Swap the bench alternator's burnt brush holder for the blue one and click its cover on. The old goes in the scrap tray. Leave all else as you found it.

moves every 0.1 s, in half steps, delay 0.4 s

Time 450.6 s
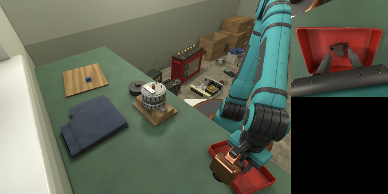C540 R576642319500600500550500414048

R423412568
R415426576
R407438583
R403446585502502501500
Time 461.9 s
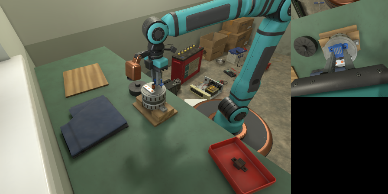C540 R509606403500600500558500418023

R502510501
hold
R503502500
hold
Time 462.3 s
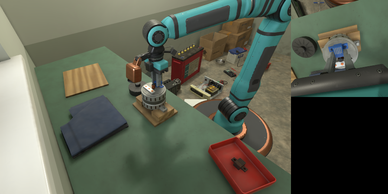C540 R509608403500600500558500418023

hold
R503498500500500500525
hold
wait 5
R502496501
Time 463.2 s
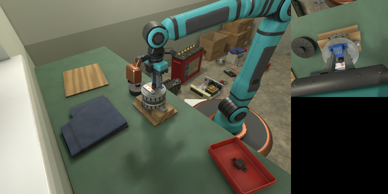C540 R509609403500600500558500418023

hold
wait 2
R503472500
R500446503
R489430522
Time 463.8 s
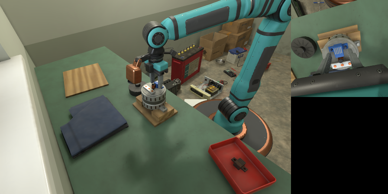C540 R509609403500600500558500418048

R473440547
R452462579
R437486600
R432510611
R430528613
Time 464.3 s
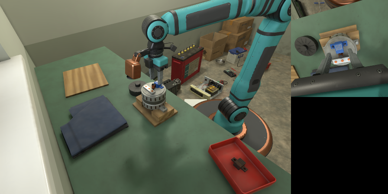C540 R508602404500600500558500418048

R434548608502498501500
R437564603
R448582588
R458594571
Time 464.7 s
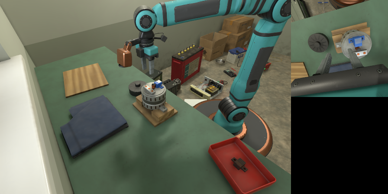C540 R498599419500600500558499418048

R475590544
R488574523
R499542509
hold
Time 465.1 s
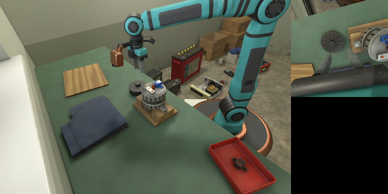C540 R488607436500600500558499419048

hold
hold
hold
R501522498
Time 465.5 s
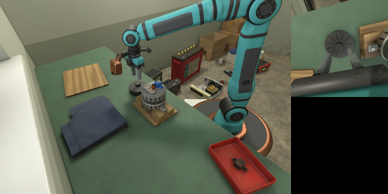C540 R483623443500600500558500419048

R501546498
R501564498
R502560501
R503546502
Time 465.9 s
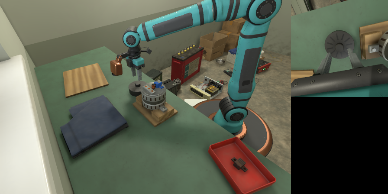C540 R483623443500600500558500419048

R503532502
R503516500
hold
hold
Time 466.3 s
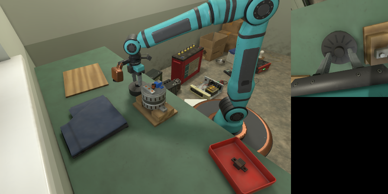C540 R483634443500600500558500419048

R502498501500500500460
R503498502500500500460
R502498501500500500463
hold
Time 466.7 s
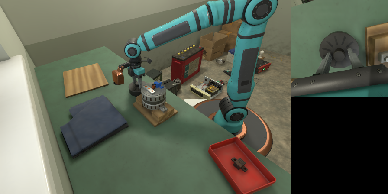C540 R483637443500600500558500419048

hold
hold
R503468500
R504438498
R506398495
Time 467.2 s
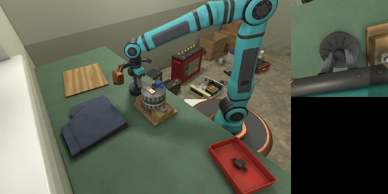C540 R483637443500600500558500419031

R509378491
R513366482
R517364473
R524370460
R529374450
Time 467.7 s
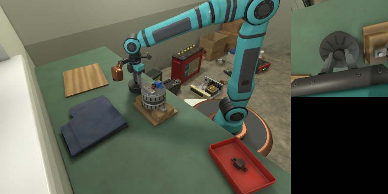C540 R483629443500600500558500419031

R537386435
R542398422
R551416406
R558434396
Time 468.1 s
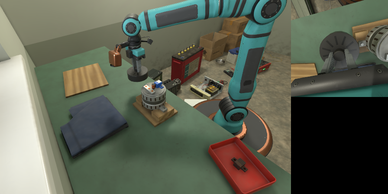C540 R485609440500600500558500419031

R561464389
R562494387
R555532401
R544560423
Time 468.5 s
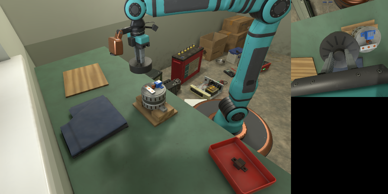C540 R491589428500600501558501419031

R527574456
R513574479
R505560496
R502542501
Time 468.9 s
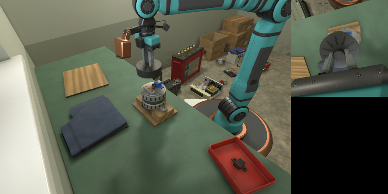C540 R501584409500600501558501419031

R503522502
hold
hold
hold
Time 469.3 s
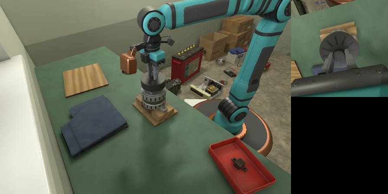C540 R505596401500600501558500419031

R502506501
R500514500
R500520500
R500520500
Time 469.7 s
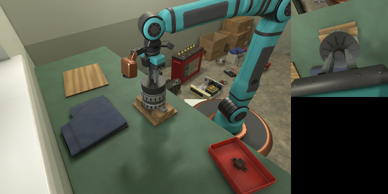C540 R505601401500600500558500419031

R503518500
R503522500
R503524500
hold
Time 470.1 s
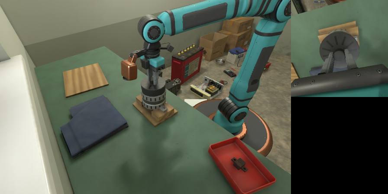C540 R505603401500600500558500419031

hold
R503514500
R503506500
R503500500
R503494500
R503492500
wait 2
R503494500500500500529
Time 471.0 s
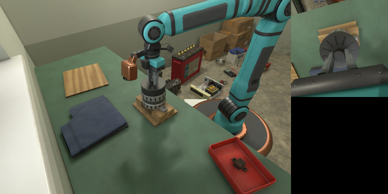C540 R505604401500600500558500419031

hold
R503488500
R503476502
R503450502
R503426500
R503410500
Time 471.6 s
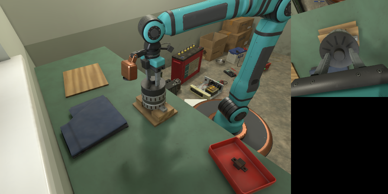C540 R505603401500600500558500419060

R503408500
R502422501
R502442501
R502468501
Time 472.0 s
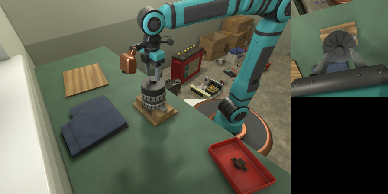C540 R505594401500600500558500419060

hold
hold
hold
hold
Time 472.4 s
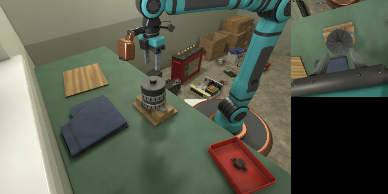C540 R505582401500600500558500419060

hold
hold
hold
hold
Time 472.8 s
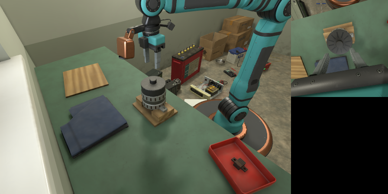C540 R505581401500600500558500419060

hold
hold
hold
hold
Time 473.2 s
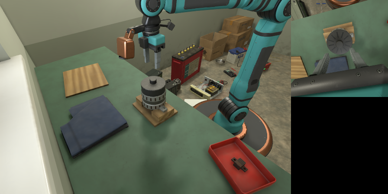C540 R505581401500600500558500419060

done
